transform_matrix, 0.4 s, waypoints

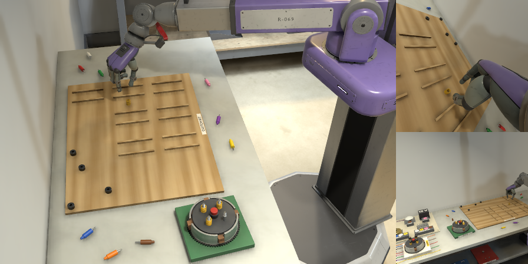R 669 -295 940, 0 1 -100, 96 26 0, 12, tips 15 26 122, 16 69 123, 7 36 87, -9 32 79, -18 33 70. Base. Camera 997 916 1847, -32 -67 -67, -90 43 0
matrix: -0.264 0.964 0.001 0.669 0.964 0.264 0.006 -0.295 0.006 0.002 -1.000 0.940; gripper: 0.012; thumb: 0.015 0.026 0.122; index: 0.016 0.069 0.123; middle: 0.007 0.036 0.087; ring: -0.009 0.032 0.079; little: -0.018 0.033 0.070
base: 0.000 0.000 0.000

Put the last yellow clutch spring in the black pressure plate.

matrix: -0.262 0.965 0.001 0.668 0.965 0.262 -0.001 -0.297 -0.001 0.000 -1.000 0.922; thumb: 0.016 0.025 0.122; index: 0.015 0.070 0.123; ring: -0.009 0.031 0.077
